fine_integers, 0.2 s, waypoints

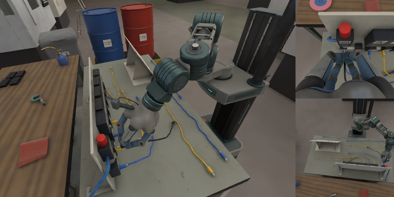R 710 364 223, 59 2 -81, -55 -72 -42, 0, tips 0 -5 157, 10 0 159, 0 14 160, -14 0 160. Base. Camera 693 653 632, -18 -74 -65, -96 28 -6
71018,36415,22260,-25782,10222,-8279,0,0,-522,15696,1018,0,15875,0,1356,15993,-1438,0,16004,0,0,0

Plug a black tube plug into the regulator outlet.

71025,36407,22235,-25791,10208,-8281,0,0,1980,13824,-3054,0,12587,0,-2936,12638,2960,0,12534,-3,0,1
